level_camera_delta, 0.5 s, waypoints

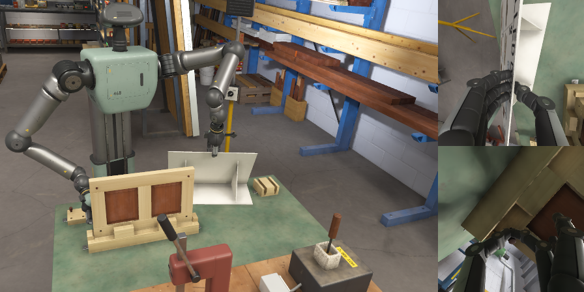R -417 952 1171, 54 21 -82, 66 -71 25, 0, tips 0 -8 143, 23 77 145, 0 4 143, -23 77 145. L 32 773 1492, -3 95 31, 8 31 -95, 0, tips 0 8 145, 23 -7 146, 0 -7 146, -23 -7 146. Base. Camera 1033, 3 44 90, 100 -7 0

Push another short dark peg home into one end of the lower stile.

R500500498t500501502i500525484m500501503r500525484 L500500500500500500500t500477486i500513495m500511495r500509496 B500500500
